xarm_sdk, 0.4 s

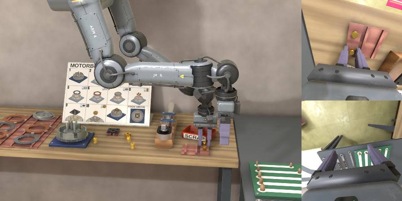R 505 -243 217, 0 0 -100, 0 100 0, 94. L 449 158 31, 0 0 -100, -100 1 0, 24. Base. Camera 425 -1711 775, -10 95 -29, 99 11 0
right.set_servo_cartesian([505.0, -243.4, 216.9, -180.0, 0.0, 180.0])
right.set_gripper_position(850)
left.set_servo_cartesian([449.4, 157.9, 30.7, 179.8, -0.1, -90.7])
left.set_gripper_position(221)
base.move(0.0, 0.0, 0.0)

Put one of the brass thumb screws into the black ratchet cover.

left.set_servo_cartesian([449.4, 157.9, 30.8, 179.8, 0.0, -90.7])
left.set_gripper_position(0)
base.move(-0.1, 0.1, 0.0)
